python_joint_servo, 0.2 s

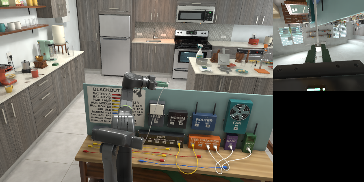R joints -7 9 70 -76 79 76, 500 -177 528, 34 -92 -19, 94 34 0, 16. Torso joints 313. Base. Camera -667 -139 983, 91 11 -40, 12 -99 2
arm.servo_j([-0.120, 0.149, 1.221, -1.334, 1.387, 1.327])
arm.gripper.move(0.016)
torso.move(0.313)
base.move(0.000, 0.000, 0.000)

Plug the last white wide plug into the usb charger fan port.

arm.servo_j([0.014, 0.134, 1.257, -1.249, 1.252, 1.291])
arm.gripper.move(0.000)
